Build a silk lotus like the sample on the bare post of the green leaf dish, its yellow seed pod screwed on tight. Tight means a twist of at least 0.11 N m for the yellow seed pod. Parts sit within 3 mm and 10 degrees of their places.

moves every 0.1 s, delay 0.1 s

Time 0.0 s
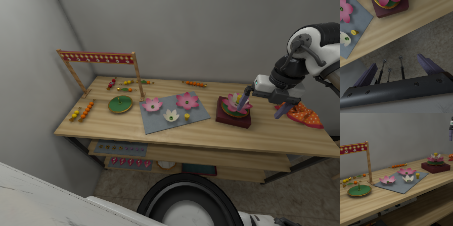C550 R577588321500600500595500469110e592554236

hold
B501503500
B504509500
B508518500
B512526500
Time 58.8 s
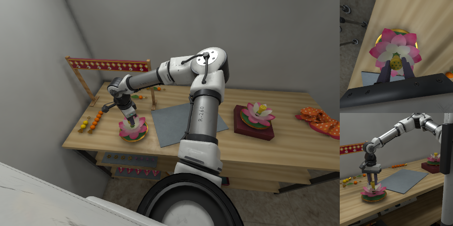C550 R449644353501600500448501586029e529549329

R499500499500551500514
R499500500500532500508
R499500500500511500500
hold
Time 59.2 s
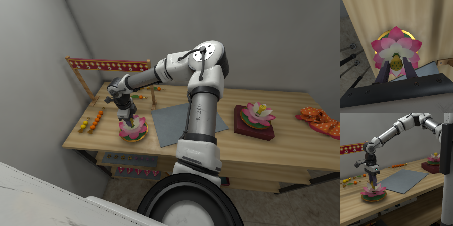C550 R449644353501600500505500600042e526545328

hold
hold
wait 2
R501500500500478500500
R501500500500457500500
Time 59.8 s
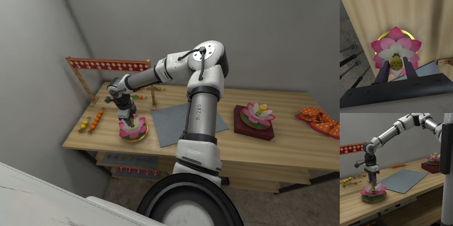C550 R449644353501600500505500600037e526545328

R500500500500449500500
R500501500500449500500
R500500500500449500500
R500500500500448500500
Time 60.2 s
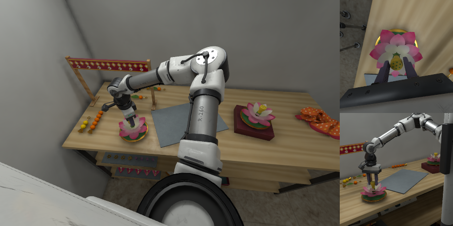C550 R449644353501600500439501579037e529549329

R500500500500448500500
R500500500500449500500
R500500500500449500500
R500500500500448500500
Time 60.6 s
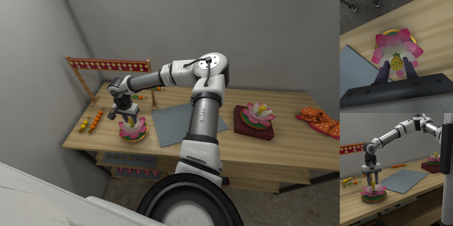C550 R450644353501600500401501513037e531554329

R500501500500448500500
R500500500500449500500
R500500500500449500500
R500500500500448500500
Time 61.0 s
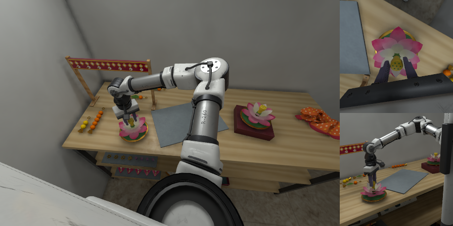C550 R449644353501600500420500440037e532557330

R500500500500448500500
R500500500500449500500
R500500500500449500500
R500500500500448500500
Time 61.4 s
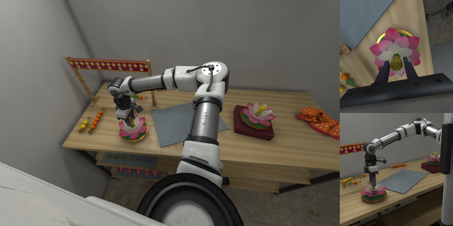C550 R449644353501600500486500401037e533560330

R500500499500448500500
R500501499499448500500
R500500500499449500500
R500500501500449500500
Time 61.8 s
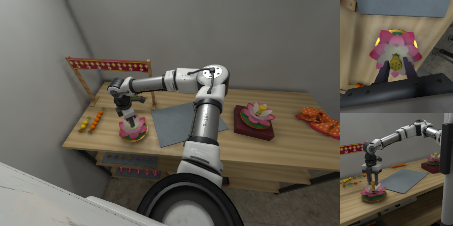C550 R449644353501600499560499420037e534563330

R500500500500448500500
R500500500500448500500
R500500500500449500500
R500500500500449500500
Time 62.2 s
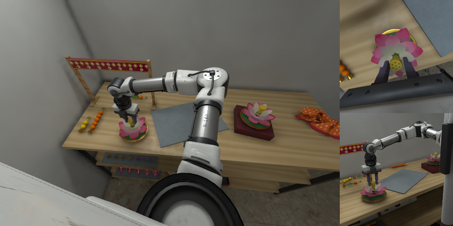C550 R449644353501600500599499486037e534565331

R500500500500448500500
R500500500500452500500
R500500500500470500500
hold
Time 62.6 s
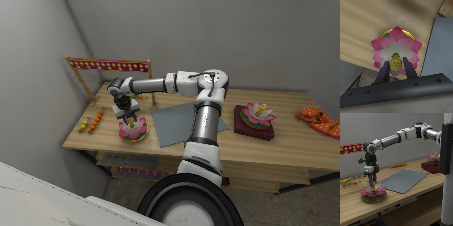C550 R449644353501600500582500558037e535566331

hold
R500500500500500500463
hold
hold
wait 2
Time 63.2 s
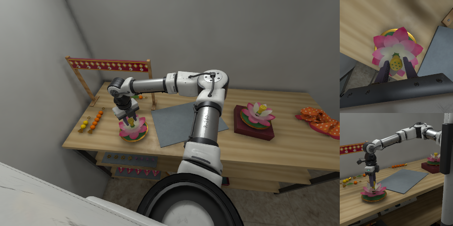C550 R449644353501600500576500565037e535567331

hold
R500500500500504500500
R500500500500523500500
R500500500500544500500
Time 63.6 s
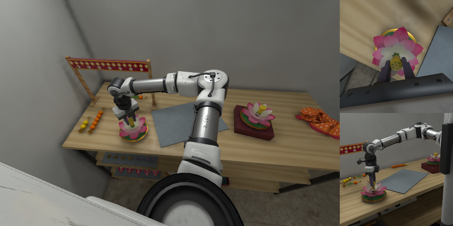C550 R449644353501600500577500563030e535567331

R501500500500554500500
R501500501500555500500
R501500501500555500500
R501500501500555500500
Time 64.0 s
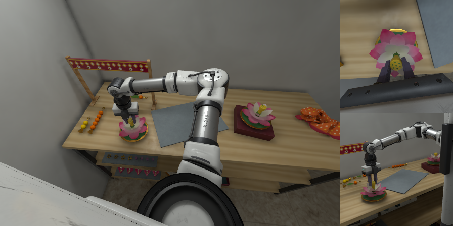C550 R449644353500600499600500495030e534565331

R501500501500555500500
R501500500500555500500
R502500500500556500500
R502500500500556500500
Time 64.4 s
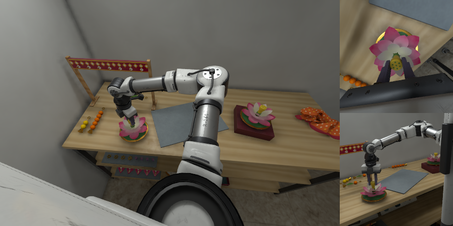C550 R449644353500600500564500423030e534563330

R502500500500555500500
R502500500500555500500
R502500500500555500500
R502500500500555500500
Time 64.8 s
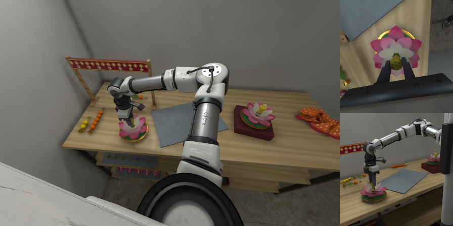C550 R449644353500600500485500401030e533561330

R502500499500555500500
R502500499500556500500
R502501499499556500500
R502501499499555500500
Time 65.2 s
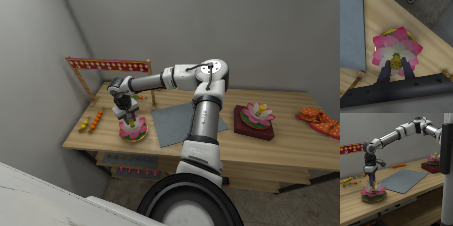C550 R449644353500600500417500445030e532557330

R501501499499555500500
R501501499499555500500
R501501499499555500500e495487498
R501501499499555500500
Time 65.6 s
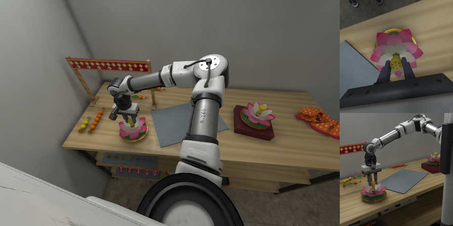C550 R449644353500600500403500525030e531554330

R500501499500555500500
R500501499500555500500
R500501499500555500500
R500500499500552500515
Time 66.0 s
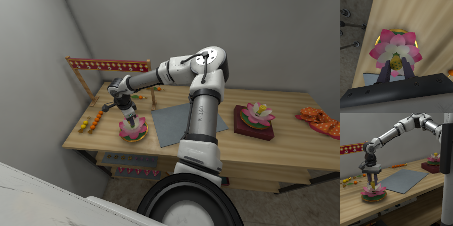C550 R449644353501600500453501589030e528548329

R500500500500532500507
R500500500500511500500
hold
hold
